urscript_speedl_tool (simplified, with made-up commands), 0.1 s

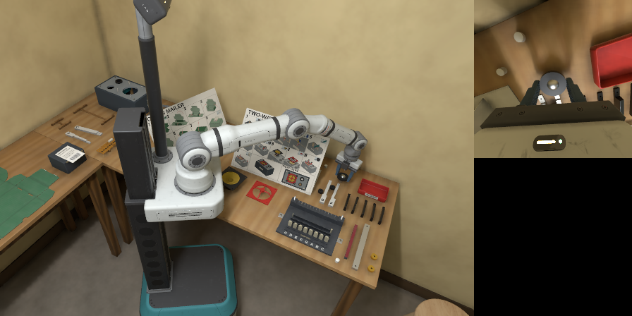R 579 1177 1168, -1 100 0, 75 1 -66, 53. Base. Camera 2012, 3 68 73, 100 -5 0

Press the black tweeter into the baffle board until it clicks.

speedl(in_tool([0.002, 0.004, -0.011, 0.00, 0.00, 0.00]), a=5)
rq_move(156)
set_base([0.000, 0.000, 0.00])
